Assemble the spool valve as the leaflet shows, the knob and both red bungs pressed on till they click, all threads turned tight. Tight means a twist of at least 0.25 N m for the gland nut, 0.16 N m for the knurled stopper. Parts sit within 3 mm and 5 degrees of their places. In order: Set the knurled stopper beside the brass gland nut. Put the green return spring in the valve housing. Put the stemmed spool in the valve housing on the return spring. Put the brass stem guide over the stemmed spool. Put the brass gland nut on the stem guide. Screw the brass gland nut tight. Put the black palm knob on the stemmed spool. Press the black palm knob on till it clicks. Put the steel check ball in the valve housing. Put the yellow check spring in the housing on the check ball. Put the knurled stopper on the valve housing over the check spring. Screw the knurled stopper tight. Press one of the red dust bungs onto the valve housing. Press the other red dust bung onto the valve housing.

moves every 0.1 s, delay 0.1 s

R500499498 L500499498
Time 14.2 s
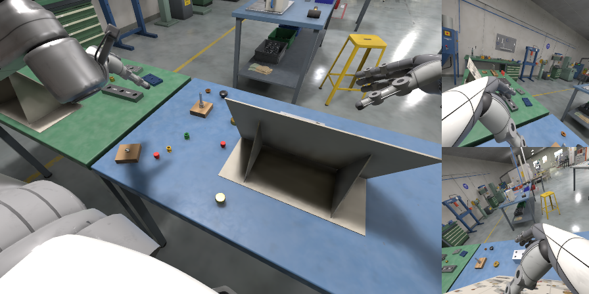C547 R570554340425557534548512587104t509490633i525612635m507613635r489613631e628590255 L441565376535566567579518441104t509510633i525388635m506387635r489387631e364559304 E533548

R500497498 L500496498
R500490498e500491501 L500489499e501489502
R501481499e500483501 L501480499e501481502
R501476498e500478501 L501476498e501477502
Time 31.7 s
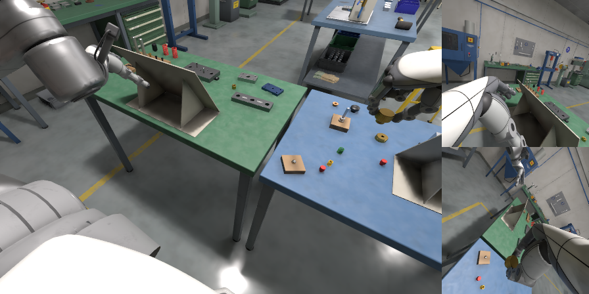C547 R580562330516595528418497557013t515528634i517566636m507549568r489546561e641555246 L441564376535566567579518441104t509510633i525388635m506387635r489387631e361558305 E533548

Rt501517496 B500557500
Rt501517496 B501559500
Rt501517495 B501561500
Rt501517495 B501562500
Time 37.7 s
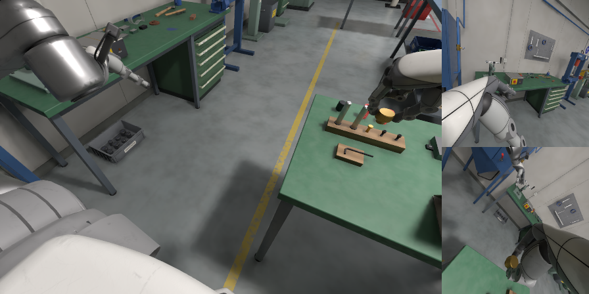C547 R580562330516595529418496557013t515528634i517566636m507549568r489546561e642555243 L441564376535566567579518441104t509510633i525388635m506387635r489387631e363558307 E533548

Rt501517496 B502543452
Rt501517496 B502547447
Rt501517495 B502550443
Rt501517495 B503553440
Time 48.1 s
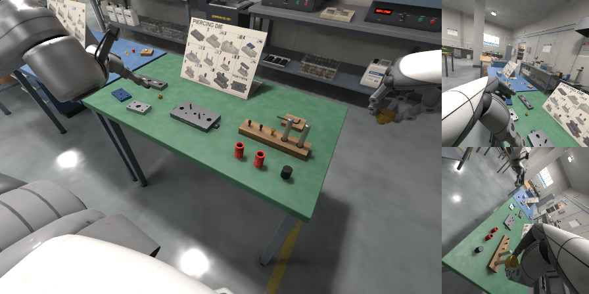C547 R581562330516595529418497557013t515528634i517566636m507549568r489546561e644555243 L441564376535566567579518441104t509510633i525388635m506387635r489387631e364558304 E533548

Rt499517495 B500508490
Rt499517495 B500504496
Rt499517495 B500502500
Rt499516496 B500504501
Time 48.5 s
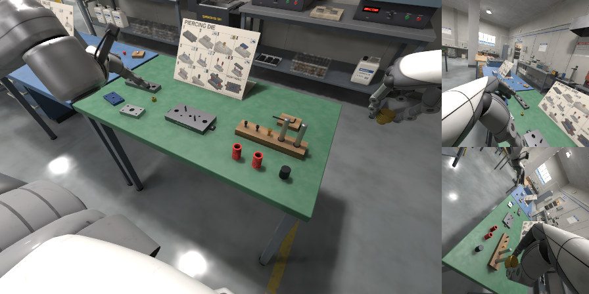C547 R581562330516595529418497557013t515528634i517566636m507549568r489546561e644555244 L441564376535566567579518441104t509510633i525388635m506387635r489387631e364558304 E533548

Rt499516496 B500508500
Rt499517496 B500511500
Rt499517496 B500514500
Rt499517495 B500516500
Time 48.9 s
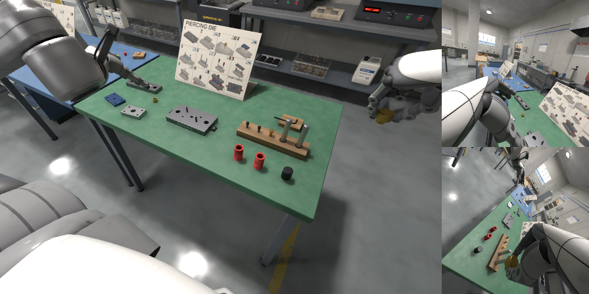C547 R580562330516595529418496557013t515528634i517566636m507549568r489546561e642555245 L441564376535566567579518441104t509510633i525388635m506387635r489387631e363558304 E533548

Rt499517495 B500519500
Rt499517495 B501523501
Rt499516496 B501526500
Rt499517496 B500528500
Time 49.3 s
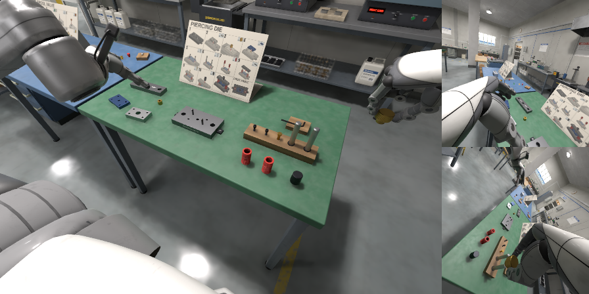C547 R580562330516595529418496557013t515528634i517566636m507549568r489546561e643555244 L441564376535566567579518441104t509510633i525388635m506387635r489387631e363558304 E533548

Rt499517496 B500531500
Rt499517496 B500534500
Rt499517495 B500537500
Rt499517495 B500539501
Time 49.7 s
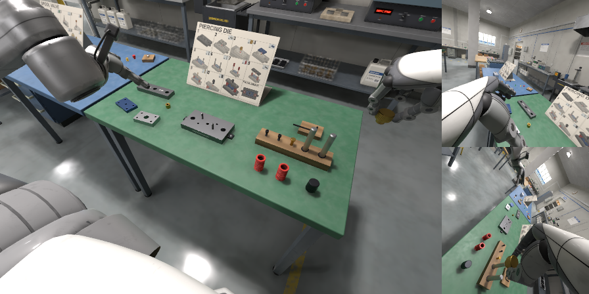C547 R580562330516595529418496557013t515528634i517566636m507549568r489546561e641555245 L441564376535566567579518441104t509510633i525388635m506387635r489387631e362558305 E533548

Rt499517495 B500541501
Rt499516496 B500544500
Rt499516496 B501547500
Rt499517496 B501549500
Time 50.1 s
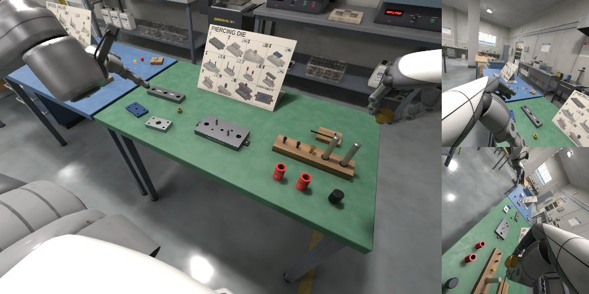C547 R580562330516595529418496557013t515528634i517566636m507549568r489546561e641555246 L441564376535566567579518441104t509510633i525388635m506387635r489387631e361558305 E533548

Rt499517496 B500551501
Rt499517495 B500553501
Rt499517495 B500555500
Rt499517495 B500557500
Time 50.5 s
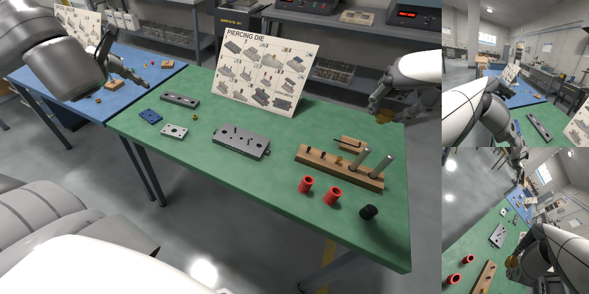C547 R580562330516595528418497557013t515528634i517566636m507549568r489546561e641555246 L441564376535566567579518441104t509510633i525388635m506387635r489387631e361558305 E533548

Rt499516496 B501559501
Rt499516496 B501560501
Rt499517496 B500562500
Rt499517496 B500563500
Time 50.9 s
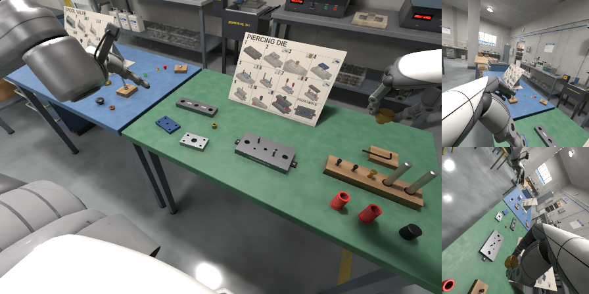C547 R580562330516595528418497557013t515528634i517566636m507549568r489546561e640555246 L441564376535566567579518441104t509510633i525388635m506387635r489387631e361558306 E533548

Rt499517495 B501565500
Rt499517495 B501566501
Rt499517495 B500567501
Rt499516496 B500568500
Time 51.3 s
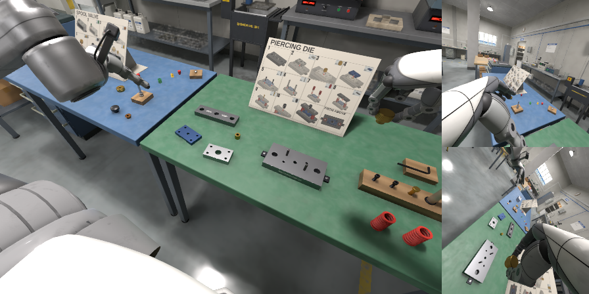C547 R580562330516595528418497557013t515528634i517566636m507549568r489546561e640555246 L441564376535566567579518441104t509510633i525388635m506387635r489387631e360558306 E533548

Rt499516496 B501569500
Rt499517496 B501570501
Rt499517496 B500570501
Rt499517495 B500570500
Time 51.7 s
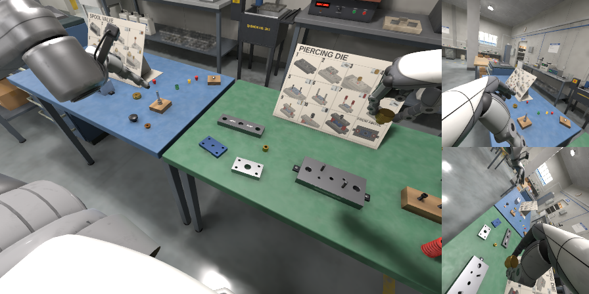C547 R580562330516595528418497557013t515528634i517566636m507549568r489546561e640555246 L441564376535566567579518441104t509510633i525388635m506387635r489387631e360558306 E533548

Rt499517495 B500571500
Rt499517495 B501571501
Rt499516496 B501571501
Rt499516496 B500571500
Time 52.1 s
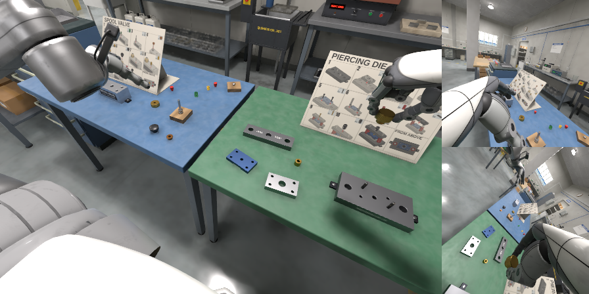C547 R580562330516595529418497557013t515528634i517566636m507549568r489546561e640555246 L441564376535566567579518441104t509510633i525388635m506387635r489387631e361558306 E533548

Rt499517496 B500571500
Rt499517496 B501571501
Rt499517495 B501571501
Rt499517495 B500570500
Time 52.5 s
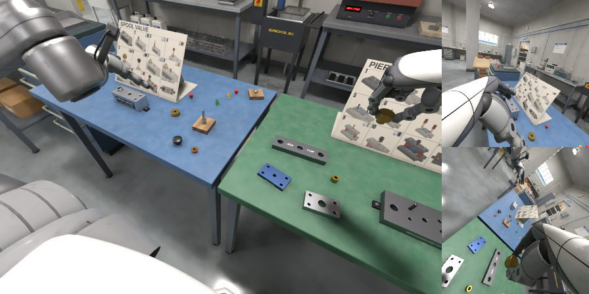C547 R580562330516595529418497557013t515528634i517566636m507549568r489546561e644555244 L441564376535566567579518441104t509510633i525388635m506387635r489387631e364558304 E533548

Rt499517495 B500569500
Rt499516496 B500568501
Rt499516496i503483494 B501567501
Rt499517496 B501566500
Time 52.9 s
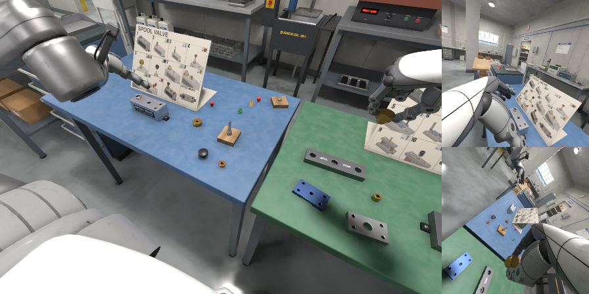C547 R580562330516595528418497557013t515528634i517566636m507549568r489546561e641555246 L441564376535566567579518441104t509510633i525388635m506387635r489387631e361558306 E533548

Rt499517496 B500565500
Rt499517496 B500563500
Rt499517496 B501562501
Rt499517496 B500561501
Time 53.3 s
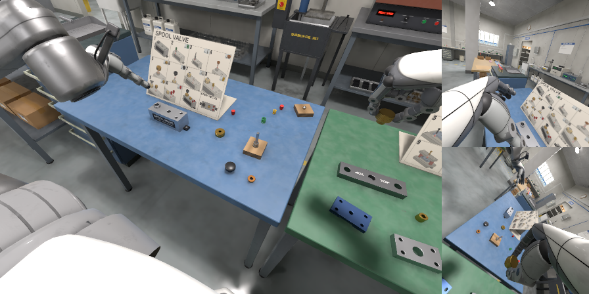C547 R580562330516595528418497557013t515528634i517566636m507549568r489546561e641555246 L441564376535566567579517441104t509510633i525388635m506387635r489387631e361558305 E533548

Rt499517496 B500559500
Rt499517495 B501557500
Rt499517495i503484495 B501555501
Rt499517495 B500553501
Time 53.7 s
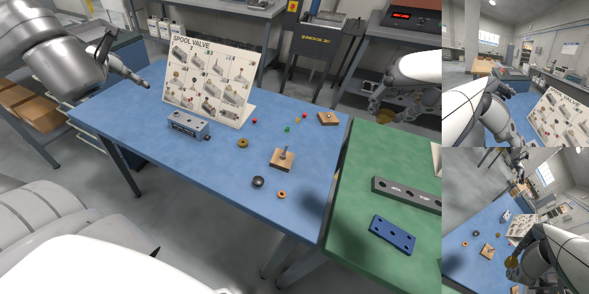C547 R580562330516595528418497557013t515528634i517566636m507549568r489546561e641555245 L441564376535566567579517441104t509510633i525388635m506387635r489387631e362558305 E533548

Rt499517496 B500551500
Rt499517496 B500549500
Rt499516496 B500546500
Rt499517495 B500544500
